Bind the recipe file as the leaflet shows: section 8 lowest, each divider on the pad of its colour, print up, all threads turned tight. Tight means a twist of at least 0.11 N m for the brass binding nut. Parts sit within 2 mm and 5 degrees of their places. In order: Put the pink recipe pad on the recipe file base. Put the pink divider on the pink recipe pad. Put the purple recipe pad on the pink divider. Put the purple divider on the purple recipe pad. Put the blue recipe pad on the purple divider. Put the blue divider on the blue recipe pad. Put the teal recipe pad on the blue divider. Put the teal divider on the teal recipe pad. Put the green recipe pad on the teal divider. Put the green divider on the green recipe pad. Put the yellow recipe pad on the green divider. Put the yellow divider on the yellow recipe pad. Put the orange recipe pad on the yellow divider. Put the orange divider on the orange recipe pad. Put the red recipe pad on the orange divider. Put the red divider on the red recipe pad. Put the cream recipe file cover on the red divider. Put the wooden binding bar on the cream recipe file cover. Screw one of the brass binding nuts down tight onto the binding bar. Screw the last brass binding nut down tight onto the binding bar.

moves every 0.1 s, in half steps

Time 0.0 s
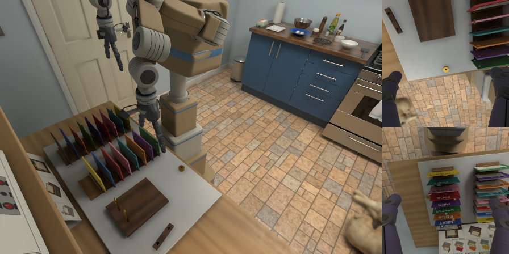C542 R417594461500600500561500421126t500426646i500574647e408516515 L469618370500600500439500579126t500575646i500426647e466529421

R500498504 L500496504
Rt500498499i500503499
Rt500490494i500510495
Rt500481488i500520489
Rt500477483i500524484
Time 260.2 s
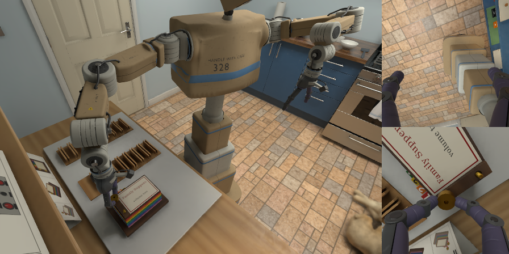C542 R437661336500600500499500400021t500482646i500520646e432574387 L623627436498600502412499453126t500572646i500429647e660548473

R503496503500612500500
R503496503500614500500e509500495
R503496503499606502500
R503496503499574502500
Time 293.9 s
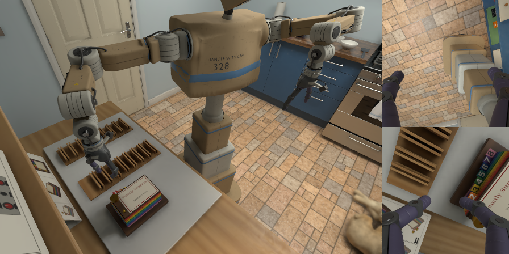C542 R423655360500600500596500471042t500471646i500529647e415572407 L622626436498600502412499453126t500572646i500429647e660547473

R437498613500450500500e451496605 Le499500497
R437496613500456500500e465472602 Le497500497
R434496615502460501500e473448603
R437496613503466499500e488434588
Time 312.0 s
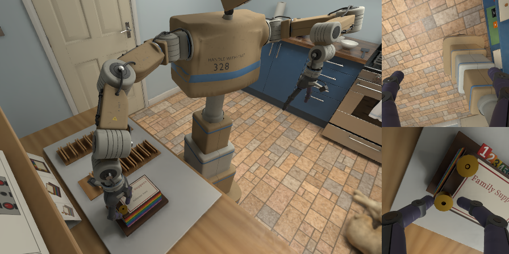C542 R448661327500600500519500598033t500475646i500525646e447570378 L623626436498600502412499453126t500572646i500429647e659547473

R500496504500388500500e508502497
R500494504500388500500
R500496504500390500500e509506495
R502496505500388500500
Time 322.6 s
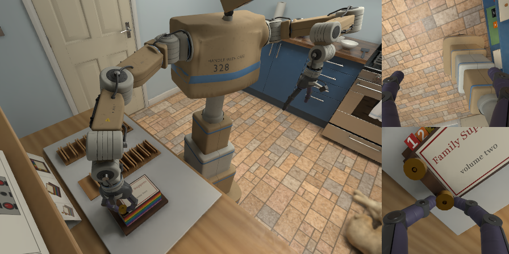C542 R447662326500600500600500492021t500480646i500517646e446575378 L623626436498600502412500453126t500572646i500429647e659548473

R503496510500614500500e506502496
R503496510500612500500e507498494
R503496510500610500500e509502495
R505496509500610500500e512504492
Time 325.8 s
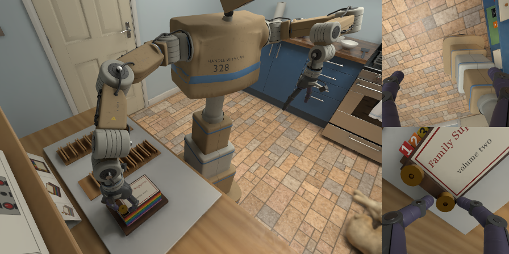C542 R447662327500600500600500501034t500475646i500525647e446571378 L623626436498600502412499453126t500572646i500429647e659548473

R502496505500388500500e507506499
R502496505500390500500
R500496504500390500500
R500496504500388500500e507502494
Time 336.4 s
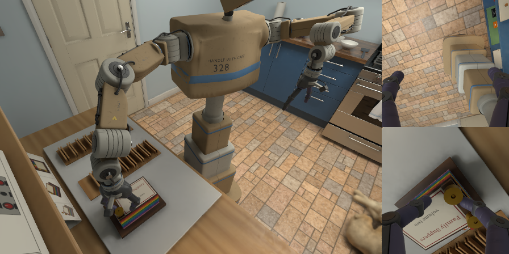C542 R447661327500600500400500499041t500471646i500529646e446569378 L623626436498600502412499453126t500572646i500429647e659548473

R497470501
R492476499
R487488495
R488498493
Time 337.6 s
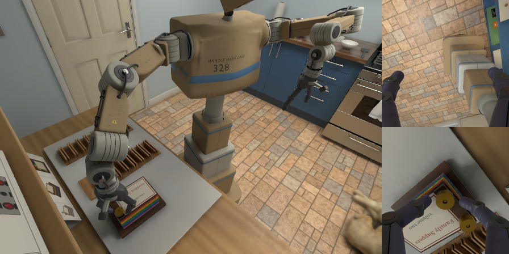C542 R444662325500600501400500499040t500471646i500528646e449571377 L623626436498600502412499453126t500572646i500429647e659548473

hold
R503496503500502500500t500506500i500495500
R503496503500506500500t500512500i500489500
R502496505499514502500t500512500i500489500
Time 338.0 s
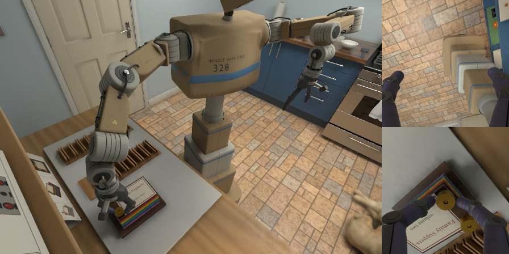C542 R445662325500600501400500503026t500480646i500522646e449571377 L623626436498600502412499453126t500572646i500429647e659548473

R500496504497524501500t500506500i500490500
R500496506498536499500t500502499i500499500
R500498506500550500500t500508496i500490496
R500498504500576500500t500516493i500480491
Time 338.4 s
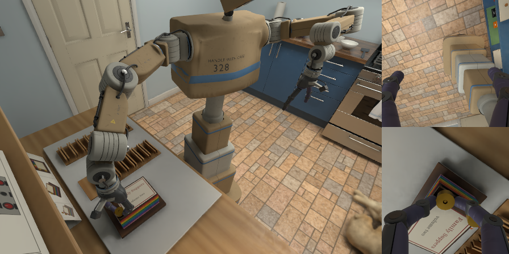C542 R445662325500600500406500534021t500481646i500519646e448572377 L623626436498600502412499453126t500572646i500429647e659548473

R500496504500600500500t500520491i500475488
R500496504500610500500
R500496504500614500500t500520492
R500496506499612502500
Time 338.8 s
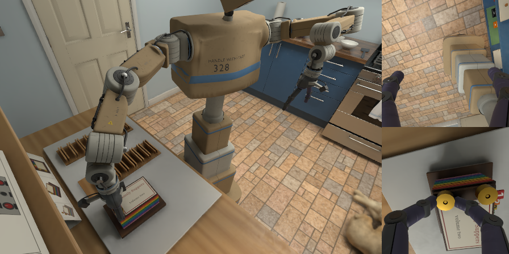C542 R445662325501600500459500591020t500482646i500518646e449575377 L623627436498600502412499453126t500572646i500429647e659548473

R500496506499614502500
R499496508500616500500e508506497
R499496508500614500500e505498498
R499496508500612500500e506500496
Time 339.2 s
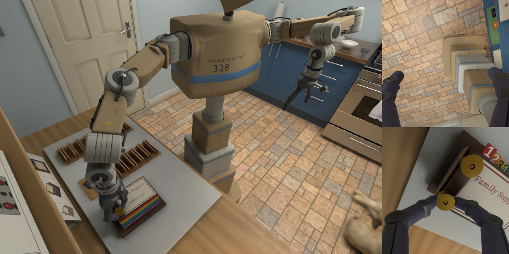C542 R445662325500600499540500592020t500482646i500518646e449576377 L623627436498600502412499453126t500572646i500429647e659548473

R501496509500612500500e509504495
R501496509500614500500e509504495
R501496509502612501500e515500495
R500494511502604501500e515502495
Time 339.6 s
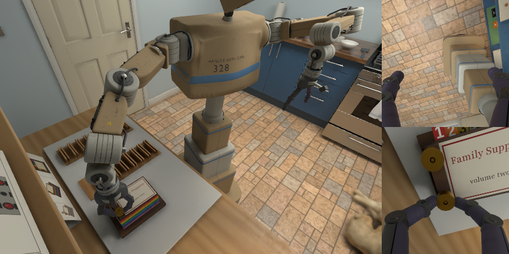C542 R444662324500600500594500533020t500482646i500518646e450576376 L623627436498600502412499453126t500572646i500429647e659548473

R503494510500596500500e510504497
R503496510500578500500e507500499
R503496510500556500500e508500497
R503496508500546500500
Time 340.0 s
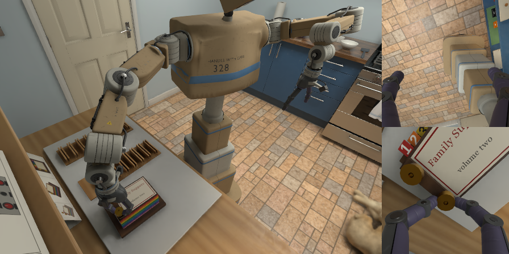C542 R444662325500600500598500481020t500482646i500519646e450575376 L623626436498600502412499453126t500572646i500429647e659548473

R502496505500492500500
hold
hold
hold
hold
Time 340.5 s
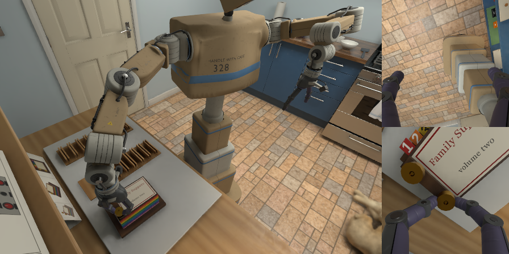C542 R444662325500600500599500489020t500482646i500519646e450575376 L623626436498600502412499453126t500572646i500429647e659548473

R503496508500514500500
R503496508500526500500
R504496506500532500500
R504496506500530500500
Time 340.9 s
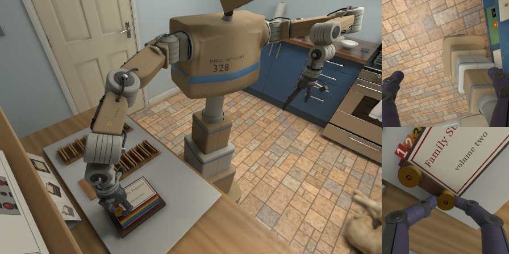C542 R444662324500600500597500474020t500482646i500519646e451576376 L623626436498600502412500453126t500572646i500429647e659548473

R503496508500520500500
R504496510
hold
hold
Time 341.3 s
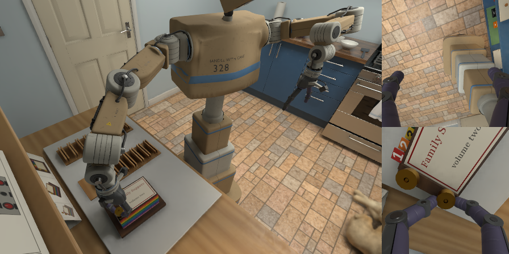C542 R444662324499600499594501467020t500482646i500519646e451576376 L623626436498600502412499453126t500572646i500429647e659548473

R501496507500500500500
hold
hold
hold
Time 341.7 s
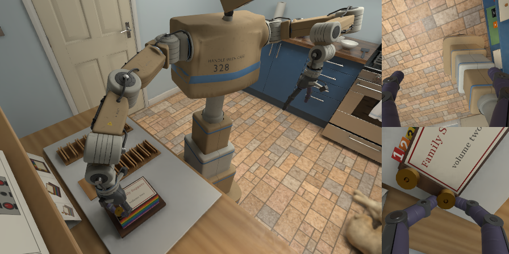C542 R444662324499600499595501467020t500482646i500519646e451576376 L623626436498600502412499453126t500572646i500429647e659548473

Rt500516493i500478491
Rt500507497i500490497
Rt500499500i500501500
Rt500497500i500503500
R501496507t500496500i500505500
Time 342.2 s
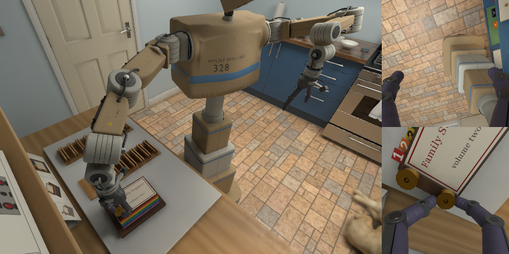C542 R444662324499600499594501467024t500480646i500521646e451576376 L623626436498600502412499453126t500572646i500429647e659548473

Rt500494500i500505500
Ri500506501
Ri500504501
Ri500500501
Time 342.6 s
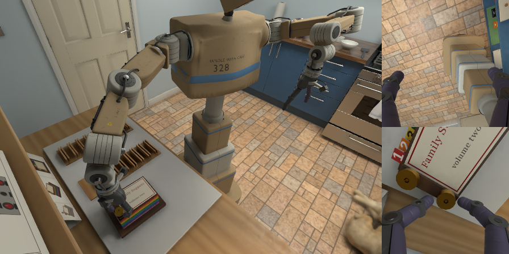C542 R444662324499600500594501467036t500474646i500526646e451576376 L623626436498600502412499453126t500572646i500429647e659548473

R503494508
R504494510500502500500
R503492510
R501492507
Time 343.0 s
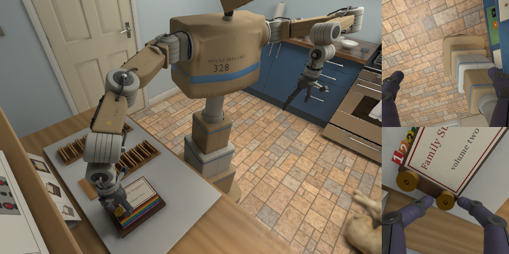C542 R444662325499600500594501466034t500474646i500525647e450576376 L623626436498600502412499453126t500572646i500429647e659548473

hold
hold
hold
R502496505500504500500t500510500i500494500
R502496505500508500500t500511500
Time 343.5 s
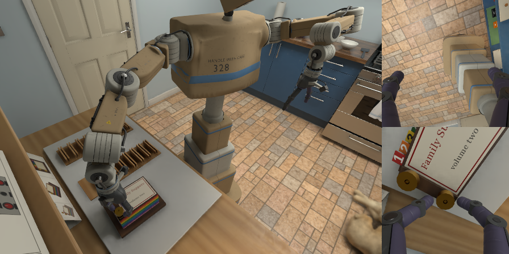C542 R444661325499600500594501465031t500476646i500524647e450576376 L623626436498600502412499453126t500572646i500429647e659548473

R501496507500514500500t500506500i500494500e505498498
R502496505500522500500t500499499i500494499
R504496506500532500500t500506498i500493498
R503496508500540500500t500515495i500483494e504498500
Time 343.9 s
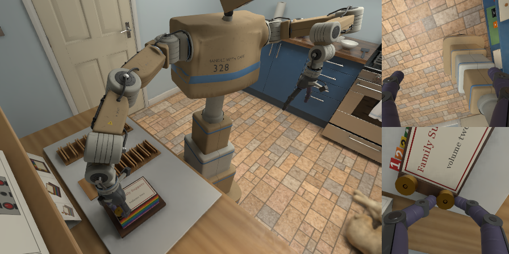C542 R444661325499600500587501451023t500479646i500519647e451576376 L623626436498600502412499453126t500572646i500429647e659548473

R501496507498544499500t500522492i500475489
R502496505498542499500t500522491i500473487
R502496505500498500500
Rt500520491
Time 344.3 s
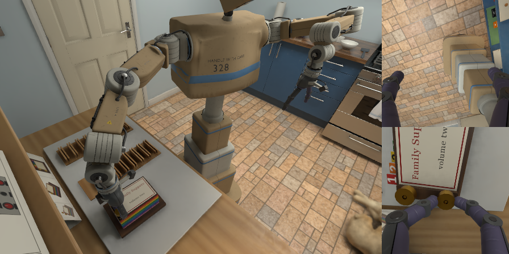C542 R444662325499600500576501435020t500482646i500519647e451575376 L623626436498600502412499453126t500572646i500429647e659548473

hold
hold
hold
R502494505500514500500
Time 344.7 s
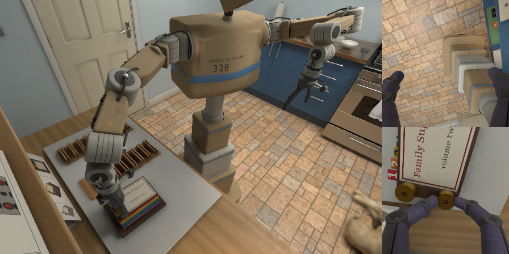C542 R444662325499600500578501437020t500482646i500519647e451575376 L623626436498600502412499453126t500572646i500429647e659548473

R502494505500526500500
R502496505498530499500
R502496505497530501500e496498500
R501494507500520500500
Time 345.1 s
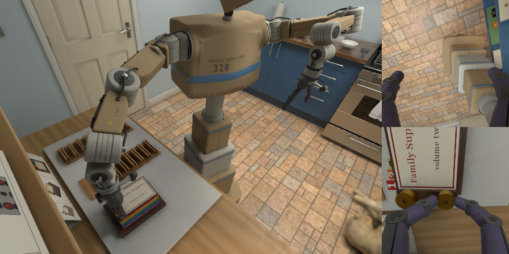C542 R444662325499600500563501422021t500482646i500519647e450575376 L623626436498600502412499453126t500572646i500429647e659548473

R502494505500508500500
R502496505
hold
hold
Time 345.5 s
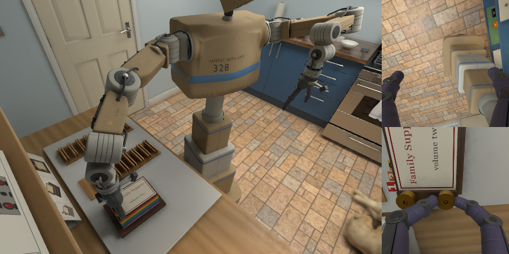C542 R444662325499600500562501422021t500482646i500519647e451575376 L623626436498600502412499453126t500572646i500429647e659548473

R502494505500502500500t500510496i500486495
Rt500499500i500499500
Rt500498500i500502500
Rt500497500i500504500
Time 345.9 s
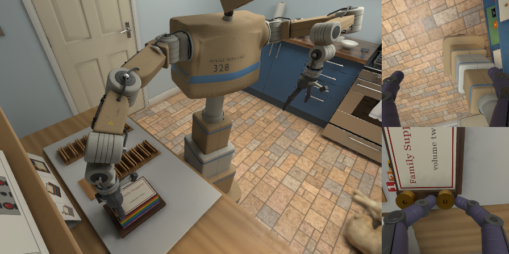C542 R444661325499600501562501421026t500479647i500521647e451575376 L623626436498600502412499453126t500572646i500429647e659548473

Rt500491499i500509499
Rt500491499i500508500
Rt500494500i500505500
Rt500499500i500501500
Rt500501500
hold
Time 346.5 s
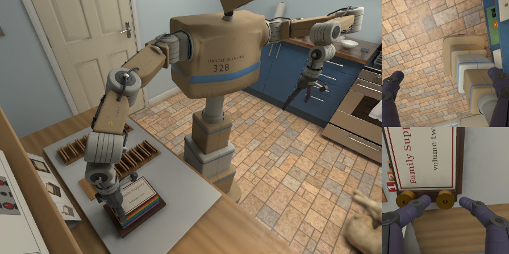C542 R444661325499600501561501421041t500471646i500528647e451575376 L623626436498600502412499453126t500572646i500429647e659548473

R501484507
R501468507
R506446517
R510428539e440446530
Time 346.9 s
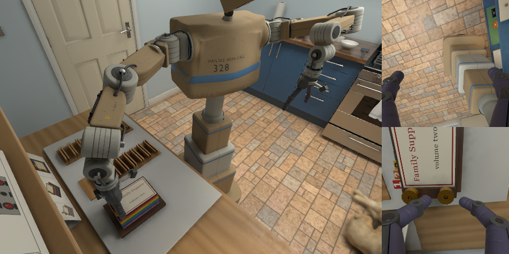C542 R445655326499600500561501421040t500471646i500528647e448572377 L623627436498600502412499453126t500572646i500429647e659548473

R516428562e425442545
R524442585e424458553
R523462583e443480546
R518474561e466488530
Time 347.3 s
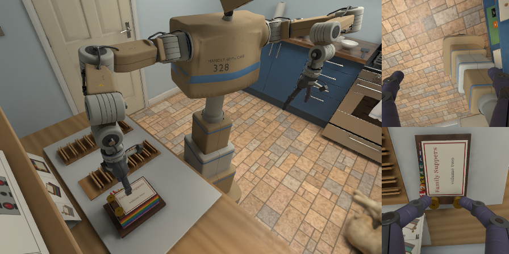C542 R448644340499600499562500421040t500471646i500528647e431563388 L623626436498600502412499453126t500572646i500429647e659548473

R511486537e488488513
R506494517
hold
hold
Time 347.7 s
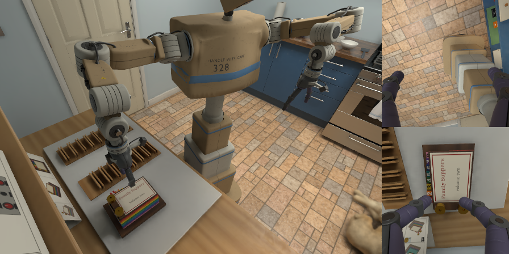C542 R450642344499600500561501421040t500471646i500528647e428561391 L623627436498600502412499453126t500572646i500429647e659548473

hold
hold
hold
hold
